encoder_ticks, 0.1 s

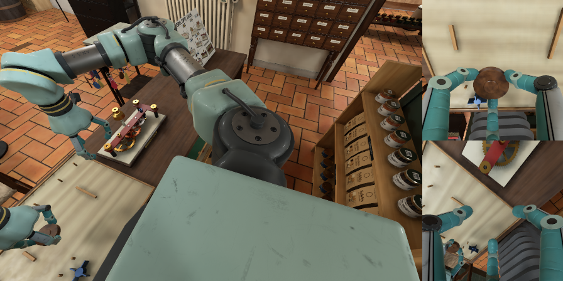R joints 92 46 -92 102 -124 108 15, 503 -251 213, 0 0 -100, -100 -9 0, 71, tips 0 -44 146, 38 22 146, -38 22 146. L joints 86 9 -105 80 -117 87 -19, 522 2 97, 0 0 -100, 42 -91 0, 46, tips 0 28 146, 28 -17 146, -28 -16 146. Torso joints 387. Base. Head -71 53. Camera 51 -73 653, 19 -57 -80, -95 -33 0
3090,2574,1000,3203,641,3272,2224,71,0,-44,146,38,22,146,-38,22,146,3021,2156,851,2959,713,3040,1830,46,0,28,146,28,-17,146,-28,-16,146,387,0,0,2048,1240,2651

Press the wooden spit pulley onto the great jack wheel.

3089,2574,1000,3203,642,3271,2224,71,0,-45,146,37,22,146,-38,22,146,2974,2140,836,2920,694,3005,1832,31,0,15,141,7,-7,138,-8,-5,138,387,0,0,2048,1241,2651
